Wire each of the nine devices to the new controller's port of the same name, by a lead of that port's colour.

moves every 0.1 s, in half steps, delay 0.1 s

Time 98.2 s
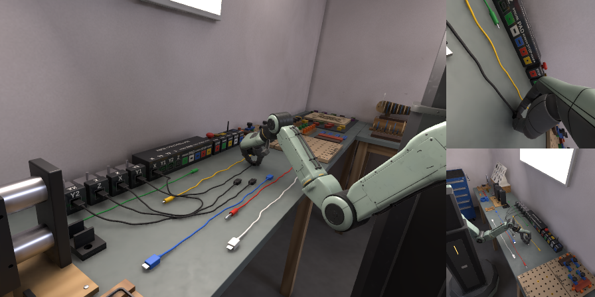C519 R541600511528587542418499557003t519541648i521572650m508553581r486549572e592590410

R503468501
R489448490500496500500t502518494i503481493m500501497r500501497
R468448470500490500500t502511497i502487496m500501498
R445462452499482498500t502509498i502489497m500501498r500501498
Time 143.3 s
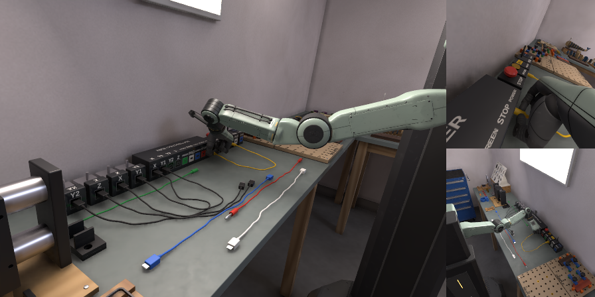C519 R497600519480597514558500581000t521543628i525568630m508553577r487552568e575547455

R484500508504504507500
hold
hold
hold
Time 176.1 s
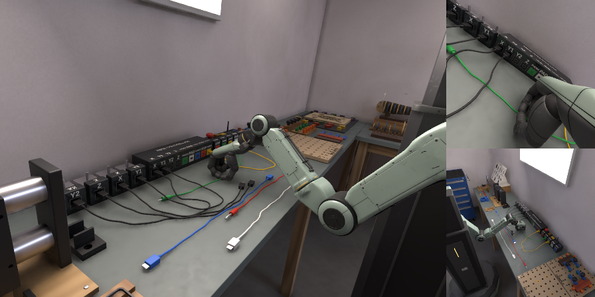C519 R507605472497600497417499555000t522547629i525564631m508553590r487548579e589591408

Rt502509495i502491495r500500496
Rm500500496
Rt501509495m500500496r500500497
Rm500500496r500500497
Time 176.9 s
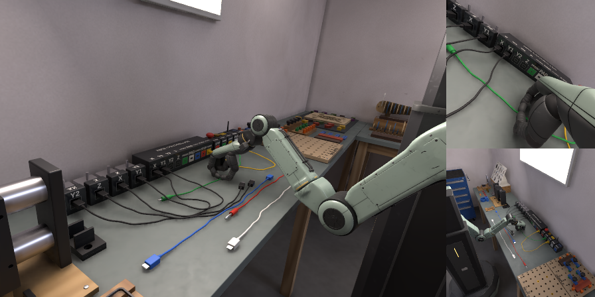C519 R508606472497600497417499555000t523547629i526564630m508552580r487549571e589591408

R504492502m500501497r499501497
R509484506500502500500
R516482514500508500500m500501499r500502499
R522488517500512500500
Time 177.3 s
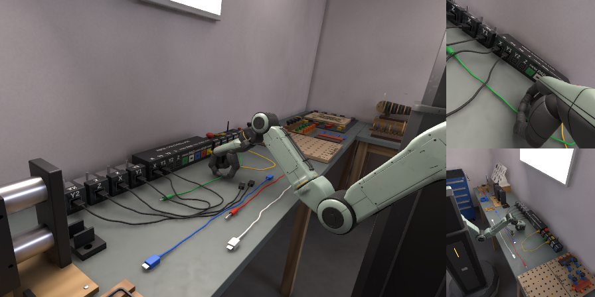C519 R509603473498600497417500556000t523547629i526564631m508553576r486550568e589590408

R523492519500512500500
R518496515500508500500
R508498509
hold
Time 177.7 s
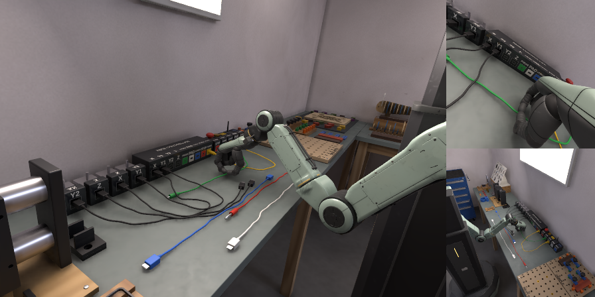C519 R513602477497600497422500562000t523547629i526564631m508554576r487552568e590591409

R500500500
hold
hold
R518500515501506497500
R535500530502512496500
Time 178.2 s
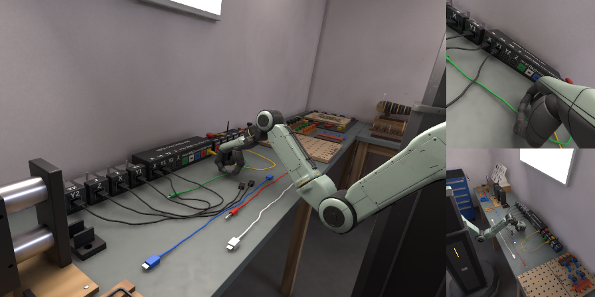C519 R514602477498600497422500563000t523547629i526564631m508554576r487552568e590590409

R544498538503516498500
R551498542503516498500
R552498543502516496500
R552500543502516496500
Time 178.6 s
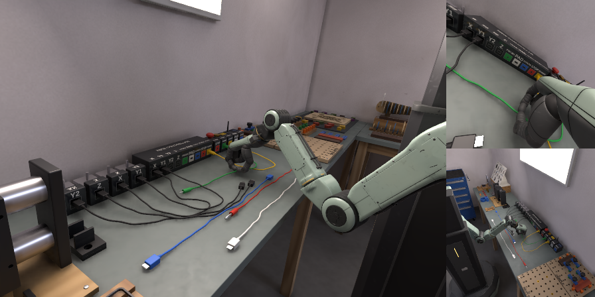C519 R524602486499600499430500571000t523547629i526564631m508554576r487552568e593591411

R552500543502518496500
R552500543502518496500
R551500542503516498500
R552500539503516498500
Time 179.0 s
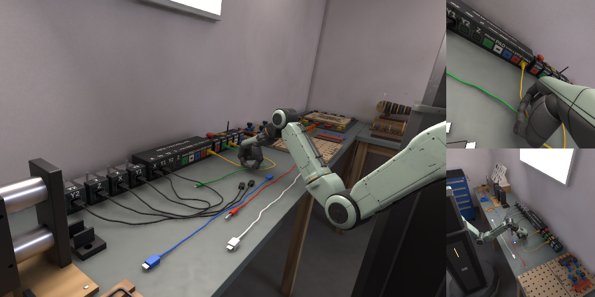C519 R536602496502600501440500580000t523547629i526564631m508554576r487552568e596591414

R551502534502518496500
R549504531502518496500
R545504529502516496500
R537504522502514499500
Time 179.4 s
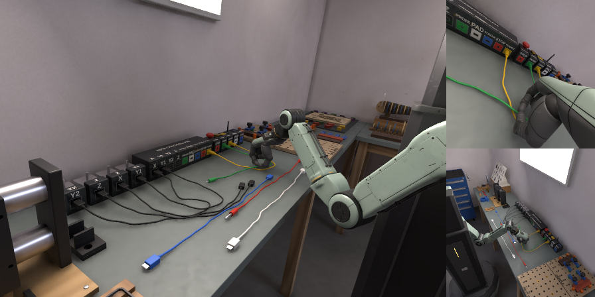C519 R547603504504600502451500587000t523547629i526564631m508554576r487552568e599591415

R522502513502508499500
hold
hold
hold
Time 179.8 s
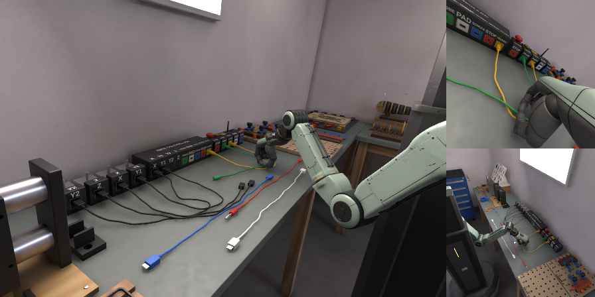C519 R551603506505600502456500590000t523547629i526564631m508554576r487552568e601591416

R500500500
hold
Rt500507496i500494496m500500501r500499501
R500498500t500499498i499502498m500499506r500498505
R500496500t500492500i499510500m500498509r500499506
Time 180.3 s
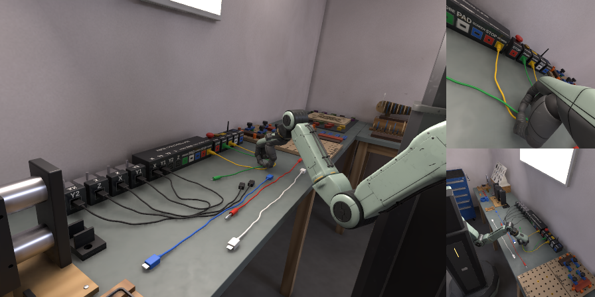C519 R551603506505600503455500590000t522547629i525564631m508553577r487551569e601591416

R500496500t500490500i498511500m500499507r500497509
R502482496t500491501i499509501r500498508
R505458490m500500503r500499505
R484452474497496502500m500500503
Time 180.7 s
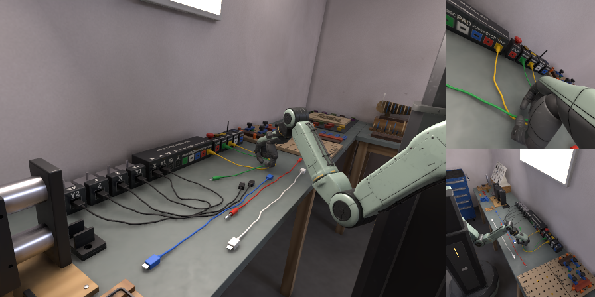C519 R552600505505600503455500590007t522537629i524576630m508552585r487548579e601591416

R450462456494488506500m500501504
R424476444495484508500
R413486441494482509500
R411494442494482509500
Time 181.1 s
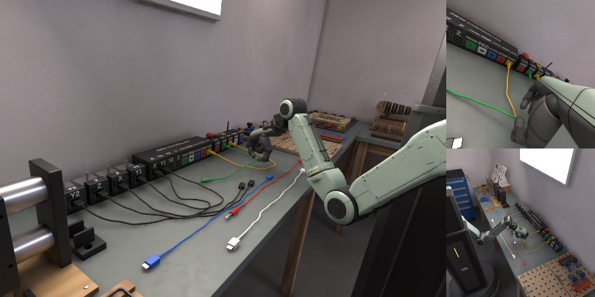C519 R539592495500600500447500585009t522536629i524576631m508553589r487548580e596589416

R412498444494482509500
R416510443494482509500
R420520446494484509500
R432526454494488509500
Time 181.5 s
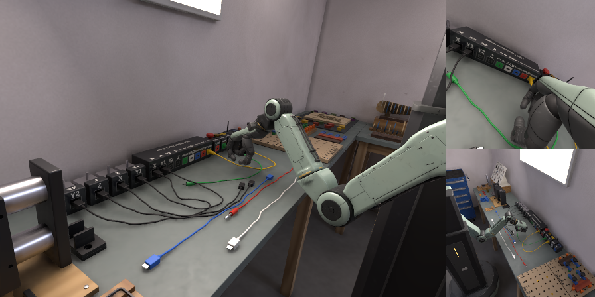C519 R520593482495600495436500577009t522536629i524576631m508553590r487548580e590588413

R448526464495490508500
R469518479498494504500
R488506491
hold
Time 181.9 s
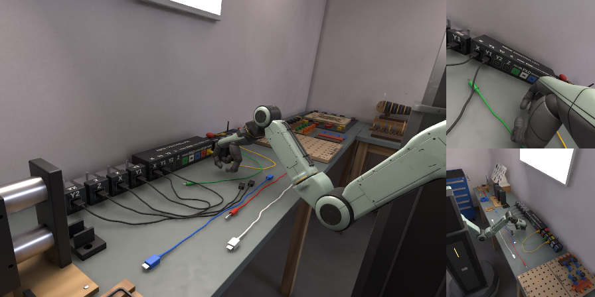C519 R509598476492599492432501573009t522536629i524576631m508553590r487548580e587589410

hold
R500498500
R488488488500506500500
R473476474500514500500
R453472458500522500500
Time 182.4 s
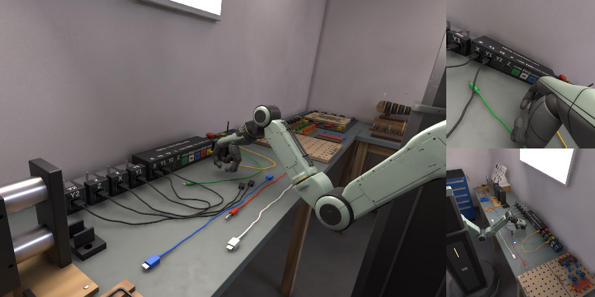C519 R508597475491599492433500574009t522536629i524576631m508553590r487548580e586589409

R442480447500528500500
R437498442500532500500
R441516445500530500500
R455524457502522499500
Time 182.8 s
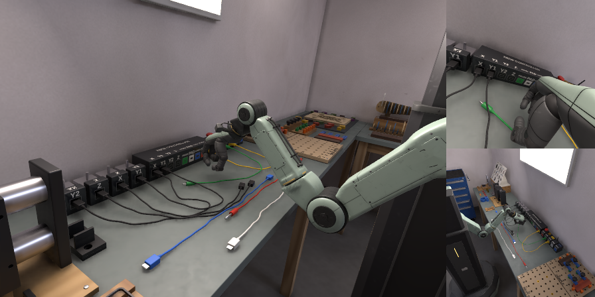C519 R496593464489599493450500586009t522536629i524576631m508553590r487548580e578587404

R472524473502514499500
R487516487
R498506497498502501500
R500500500
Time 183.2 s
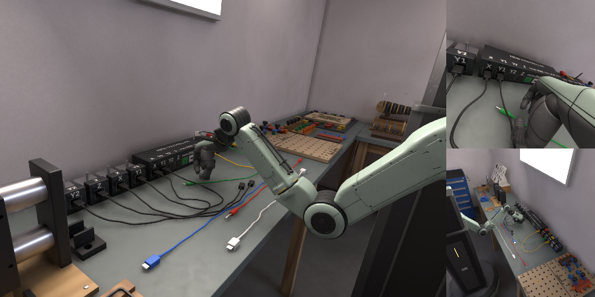C519 R489598458489599496460500592009t522536629i524576631m508553590r487548580e575587398

hold
R497500499503500501500t500502500i500498500
R487508494509498504500t500505500i500495500
R477516488513496506500
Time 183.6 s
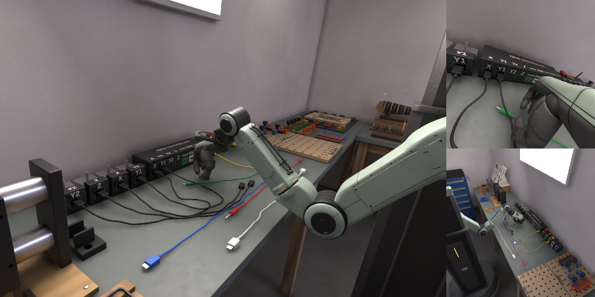C519 R489598458489599496461500592009t522537629i524576631m508553590r487548580e575587398

R477522488514496508500
R480526491513496506500
R489528493t500499499i500498499
R497526499504500502500t500505497i501492497m500500497r500500497
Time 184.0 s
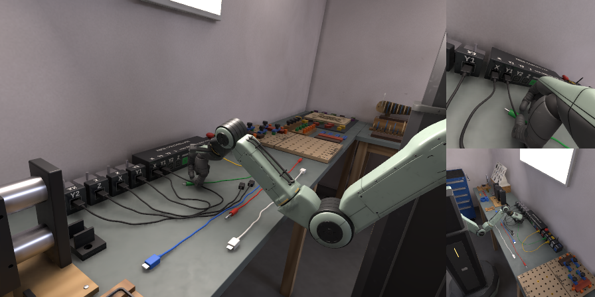C519 R484602456484599505458489590002t522541629i524572631m508553590r487548580e577590393

R500516500t500501500i500500501m500499500r499500500
Rt500503499i501495498m500500499r500500499
R502510499t499500501i500501500m500500502r500500501
Rt499499502i500499500
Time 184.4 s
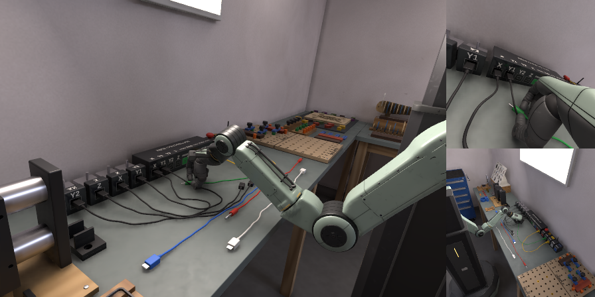C519 R483605456483598507458486590000t523542627i524571631m508552589r486548579e579591392

Rr500500501
Rt500502500i501496499m500500498r500500499
Rm500500496r500501497
Rr500500497
Rt500502499i501495498m500500496r500500497
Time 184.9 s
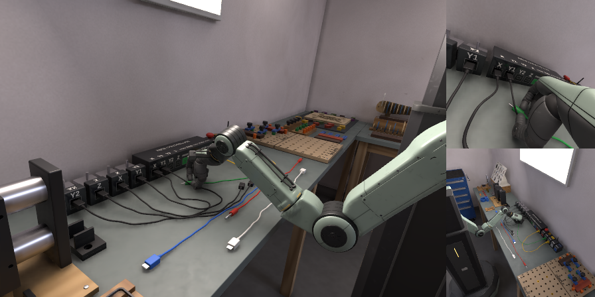C519 R483605456483598507458486590000t523543627i524572630m508553588r486549578e579591392

Rt500503499m500500496r500500497
Ri501494498r500501497
Rt500504499m500500497r500501497
Rt500505499i501493497
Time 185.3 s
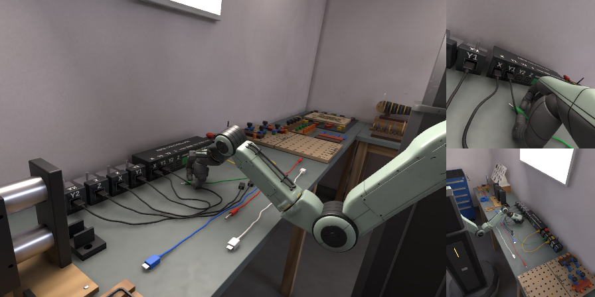C519 R483605456483598507459486590000t523543627i525571630m508553583r486549574e579591392

Rm500500498r500501498
Rt500506498i501492497m500501498r500501498
Rm500501498r500501498
Rt500507497i501491496m500501498
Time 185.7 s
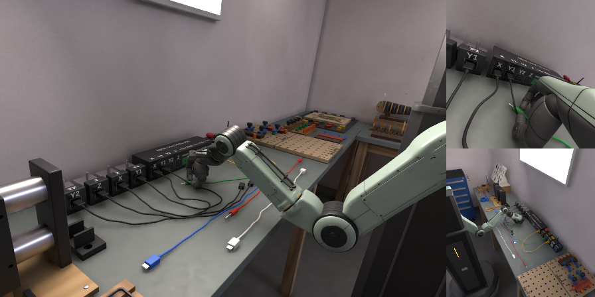C519 R483605456483598507459486590000t523543627i525571630m508553580r486550571e579591392

R501506497t500508497i501490496m500500498r500500498
R504500491m500500498
R510492482500500500500i502490495m500500498r500501498
R515490470t500509497i502489495
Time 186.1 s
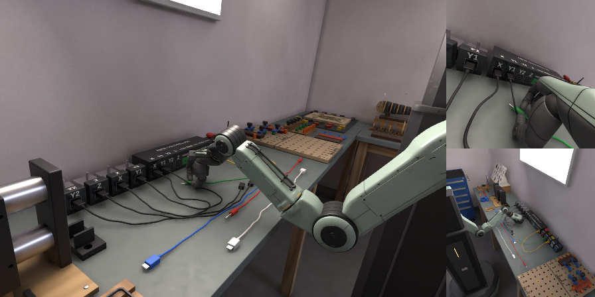C519 R483605455483598507459487590000t523543627i524571631m508554577r486551569e579591392

R519494462t501509496
R518504468
R513510476i502488494
R507510484
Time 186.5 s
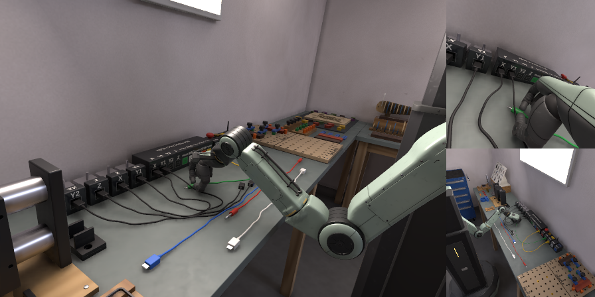C519 R487603449483598507459486590000t523544628i524571631m508554576r486552568e582594389

hold
hold
hold
R502502499t500508496i502490495m500500501r500499501
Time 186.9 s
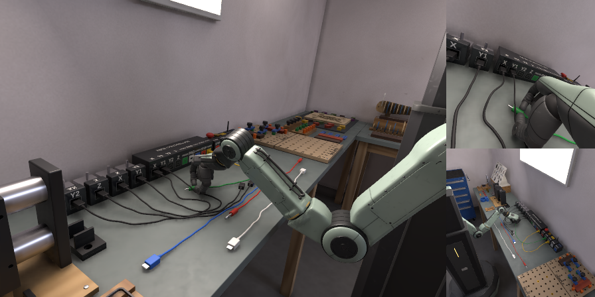C519 R487604447483598507459486590000t523544628i524571631m508554576r486552567e583595388

Rt499502498i501496497m500499506r500498505
R500500500t499495500i500503499m500500507r500499506
R502496499t499493501i500505500m500498510r500497509
R510474497t499492501i499506500m500499508r500498508
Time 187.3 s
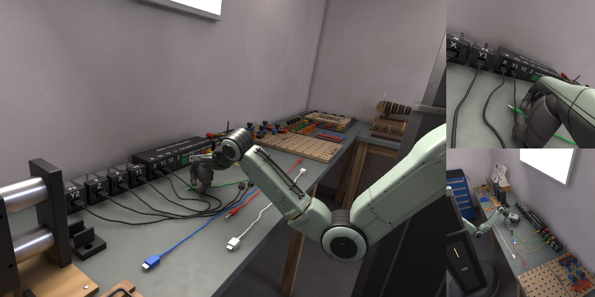C519 R488604447483598507459486590001t523542627i524572630m508553583r486550573e583595388

R517454497497500499500t499494501i499503500
R522466510487500494500t500498500
R526488524477500488500t500501500
R517500520482500490500
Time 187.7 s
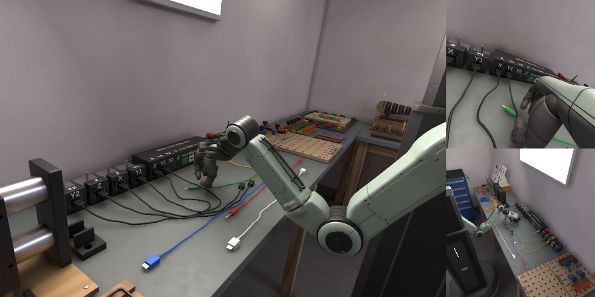C519 R492598447486599500458494591009t522535628i523576630m508552589r486548580e581593390

hold
hold
hold
R484510496500506500500i500499500
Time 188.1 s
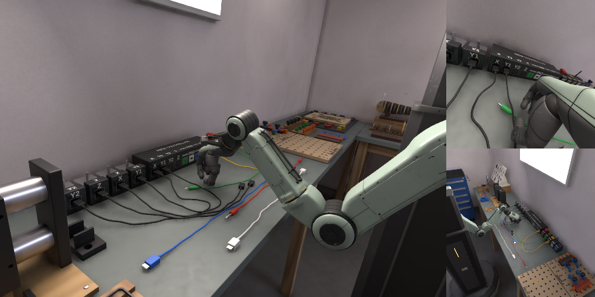C519 R493598449489599495458500591008t522537628i523576630m508552589r486548580e579591394

R470520493501512502500t500504500i501495500
R470524493503512501500
R476526496502510499500
R487526498
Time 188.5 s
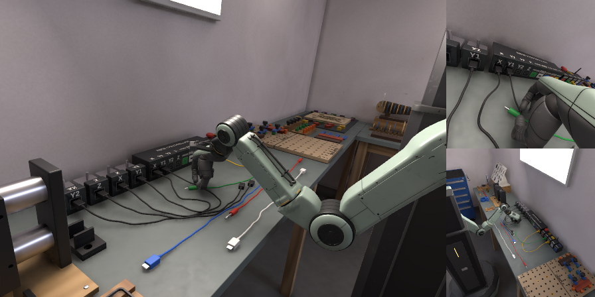C519 R488602448489599497465499594003t522540629i524572630m508552589r486548580e576590392

R497526499t500501500
Rt500498499i500498499
R501510497t500501499i500496499m500500499r500500498
R499508498500500500500t500502499m500500497r500501497
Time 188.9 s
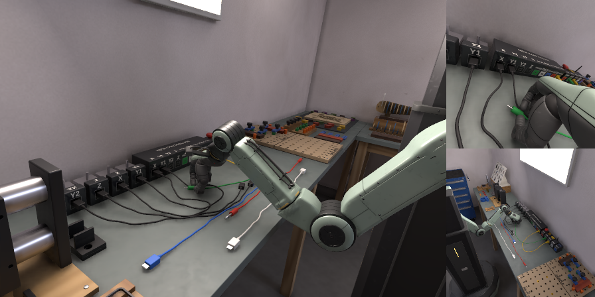C519 R487605448488599497467499594003t522539628i524571629m508552589r486548580e576590391

Rt501503499i501496499
Rt501504499i501495499m500500497r500501497
Rm500500496r500500497
Rt500505499i501495499m500500496r500500497
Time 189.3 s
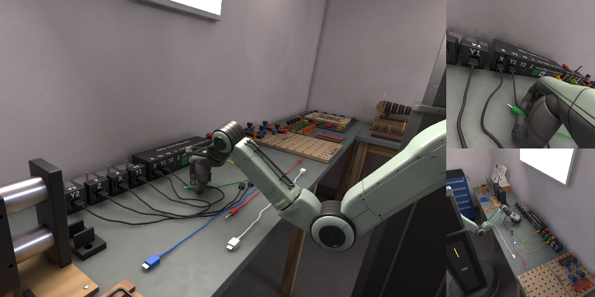C519 R487605448488599497467498594001t523541627i525569629m508552585r486549576e577591391

Rt500505498i501494498m500500496r500500497
Rt500506498i501493498m500500497r500501497
Rt500507497m500501497r500501497
Ri501492497r500501497
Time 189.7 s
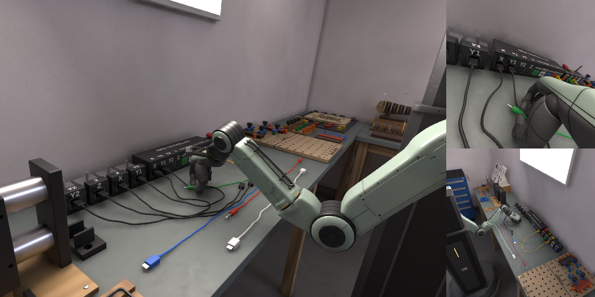C519 R487605448488599497467498594000t523542627i525568629m508552580r486550572e577590391

R502508496t501508497i501491497m500501498
R502502496i501490496m500501498r500501498
R502482499m500501498r500501498
R501462502499502498500t501509496m500500498
